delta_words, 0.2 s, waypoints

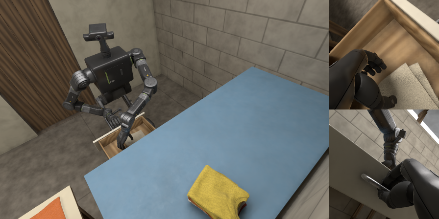R -424 1000 886, 53 47 -70, 29 -88 -37, 0, tips 14 42 123, 20 51 124, 4 48 124, -13 52 122, -29 56 110. L -351 987 734, 21 97 15, 80 -26 54, 60, tips 15 -9 124, 21 -85 125, 4 -84 125, -12 -85 122, -28 -88 109. Base. Camera 1712, -6 69 72, 100 9 0

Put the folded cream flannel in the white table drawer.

R right 0 tipaway 0 open 1t503524489i500489495m500497498r501497498l502496499 L right 1 down 2 tipaway 0 open 1t500500500i500500500m500500500r500500500l500500500 B500500500
